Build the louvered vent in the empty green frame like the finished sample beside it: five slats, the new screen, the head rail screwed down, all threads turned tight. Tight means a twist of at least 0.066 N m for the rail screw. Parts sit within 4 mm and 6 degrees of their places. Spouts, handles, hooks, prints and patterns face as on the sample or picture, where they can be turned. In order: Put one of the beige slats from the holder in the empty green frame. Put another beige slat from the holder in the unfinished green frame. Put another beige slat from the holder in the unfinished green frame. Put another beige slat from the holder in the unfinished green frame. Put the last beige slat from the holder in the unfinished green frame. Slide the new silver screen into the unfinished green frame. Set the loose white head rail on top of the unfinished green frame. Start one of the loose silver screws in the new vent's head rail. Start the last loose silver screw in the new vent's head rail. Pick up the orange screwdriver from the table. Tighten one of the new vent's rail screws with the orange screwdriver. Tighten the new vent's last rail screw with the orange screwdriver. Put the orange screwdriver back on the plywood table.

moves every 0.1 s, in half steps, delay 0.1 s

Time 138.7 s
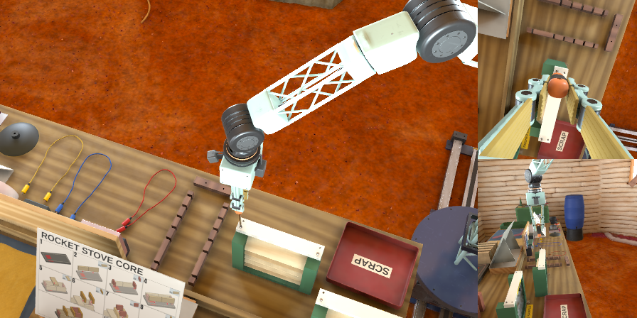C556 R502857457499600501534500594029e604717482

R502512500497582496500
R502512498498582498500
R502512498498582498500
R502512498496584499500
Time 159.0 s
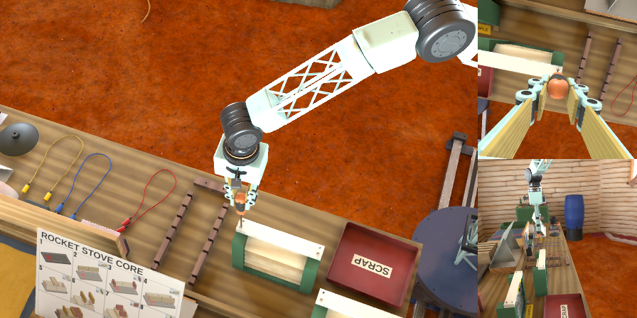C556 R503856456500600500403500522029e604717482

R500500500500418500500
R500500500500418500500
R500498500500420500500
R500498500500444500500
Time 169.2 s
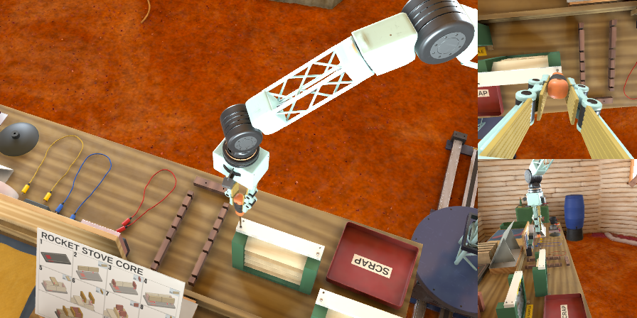C556 R502858456500600500417500555029e603718482

R500506500500584500500
R500506500500582498500
R500506500500584498500
R502506500500584500500
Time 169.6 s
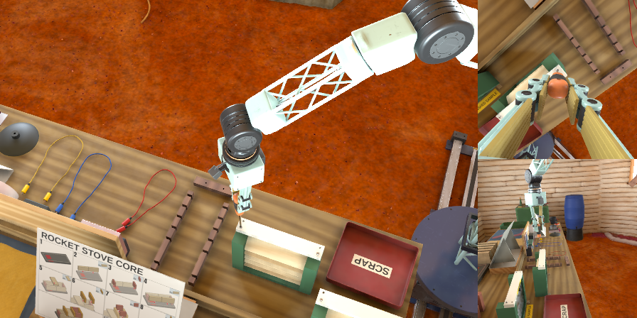C556 R502858456500600500470500595029e603718482

R502506500500584500500
R500506500500584498500
R500506500498584498500
R500506500498584500500
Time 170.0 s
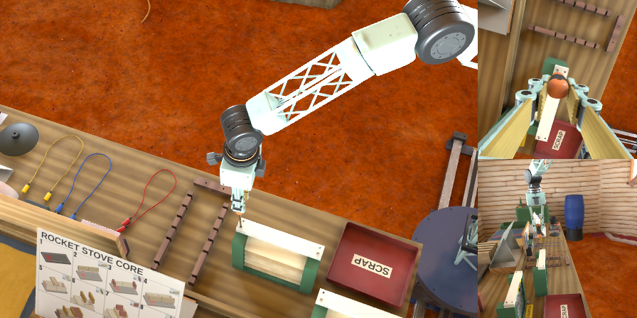C556 R502858456500600501530499595029e603718482

R502506500498584500500
R500506500500584498500
R500506500500584498500
R502506500498582500500
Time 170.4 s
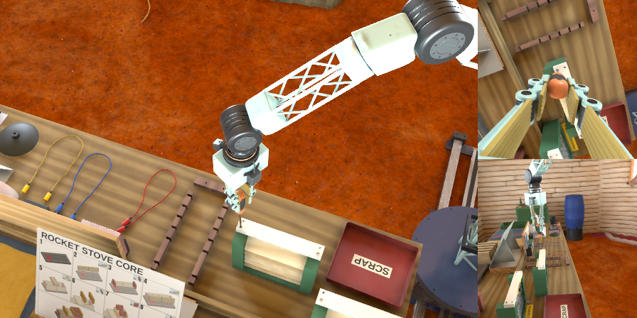C556 R502858456500600501580499560029e603718482

R502506500498582500500
R500506500498584500500
R498506500498584498500
R500506500498584500500
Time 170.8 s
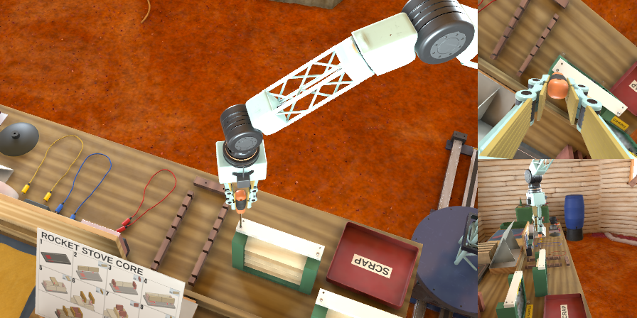C556 R502858456500600501600500504029e603718482

R500506500498584500500
R500506498500584500500
R500506498500584500500
R500506500498584500500
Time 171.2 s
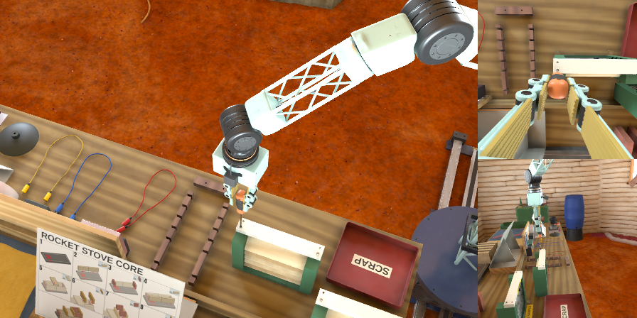C556 R502858456501600501584500446029e603718482

R502506500498582502500
R500506500498558500500
R500506500498526500500
hold
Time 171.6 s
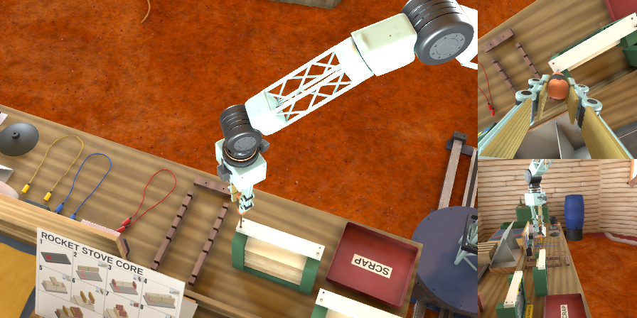C556 R502858456500600501551501414029e603718482

hold
R500506498500496500500
R500504498500490500500
R500496500
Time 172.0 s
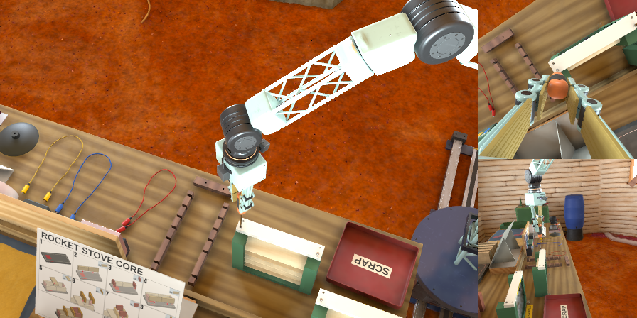C556 R502858456500600501552501415029e603718482

R500490500498492500500
R500490500498464500500
R502496500500434500500
R502500500500420500500
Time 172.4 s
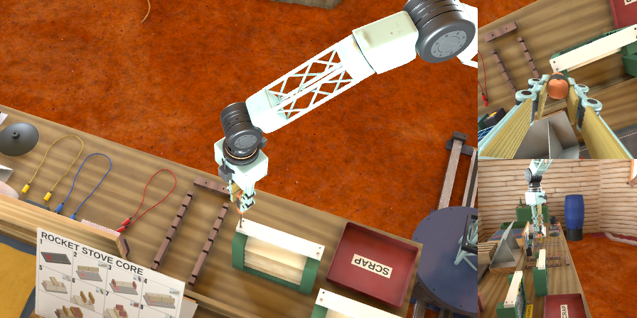C556 R502857456500600500568500427029e604717482

R500498500500418500500
R498498500500418500500
R500500500500418500500
R500500500500420500500
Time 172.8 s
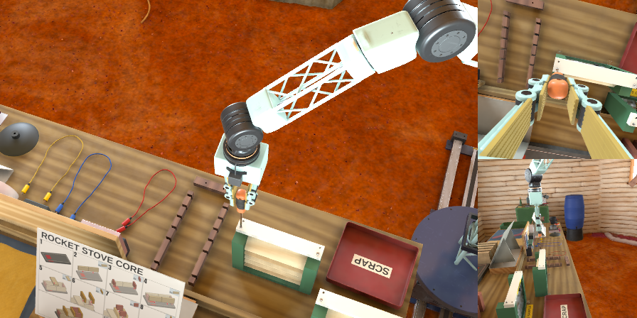C556 R502856456500600500596500471029e604717482

R500500500500420500500
R500498500500418500500
R500498500500418500500
R500498500500420500500
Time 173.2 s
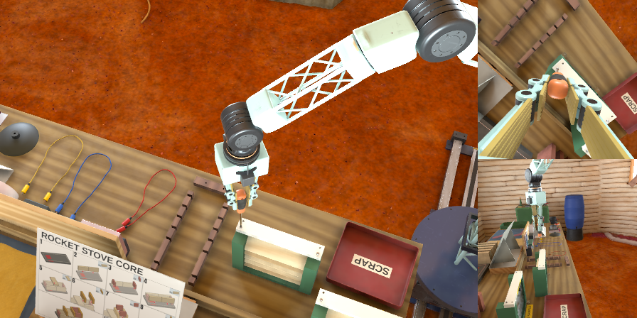C556 R502856456500600500593500538029e604717482

R500500500502420500500
R500500500502418500500
R500500500500418500500
R500500500500418500500
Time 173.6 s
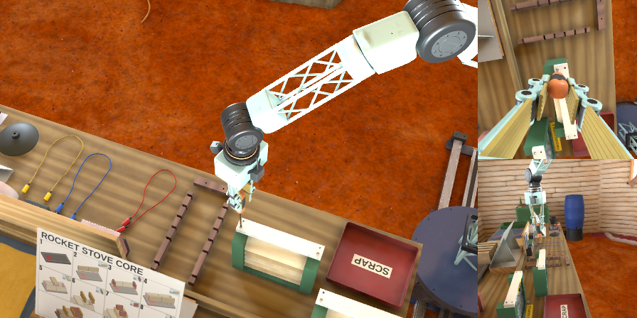C556 R502856456500600500555500583029e604717482

R500500500500420500500
R500500500500420500500
R500500500500418500500
R500500500500418500500
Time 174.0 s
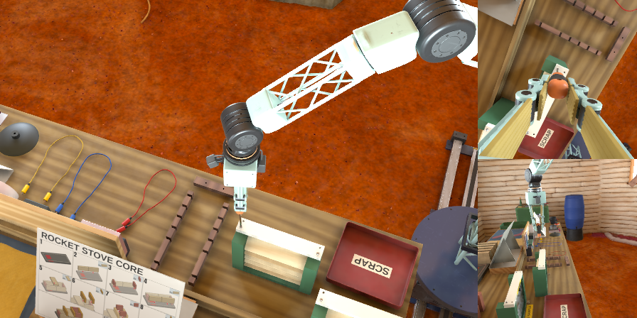C556 R502857456500600500499500600029e604717482

R500498500500418500500
R500498500500418500500
R500498500500418500500
R500500500500420500500
